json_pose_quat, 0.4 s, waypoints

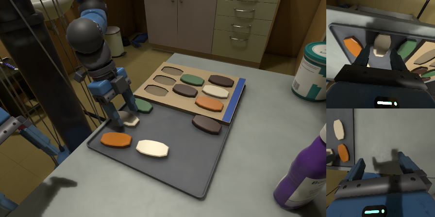R 520 -157 109, 38 26 -89, 54 -84 -1, 94. L 430 83 34, 27 9 -96, -31 95 0, 58. Base. Camera 824 -90 417, -59 46 -67, 65 75 -6
{"right": {"position": [0.520, -0.157, 0.109], "rotation": [0.072, -0.932, -0.272, -0.227], "gripper": 0.094}, "left": {"position": [0.430, 0.083, 0.034], "rotation": [0.144, -0.155, 0.977, 0.025], "gripper": 0.058}, "base": [0.000, 0.000, 0.000]}

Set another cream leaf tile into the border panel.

{"right": {"position": [0.521, -0.157, 0.109]}, "left": {"position": [0.430, 0.083, 0.025], "gripper": 0.047}}
